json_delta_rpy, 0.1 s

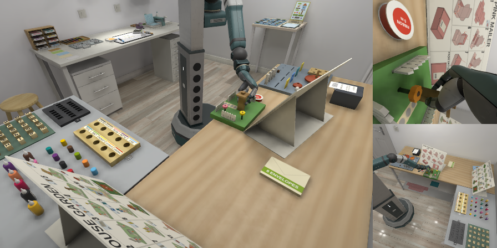R -128 -746 864, -61 -36 -71, 50 -86 1, 10, tips 15 29 124, 15 64 125, 6 45 63. Base. Camera -647 -1397 1357, 27 74 -62, 94 -35 -2

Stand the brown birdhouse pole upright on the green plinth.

{"arm": {"position": {"x": 0.5, "y": 0.1, "z": -1.5}, "grip": 0.00}}
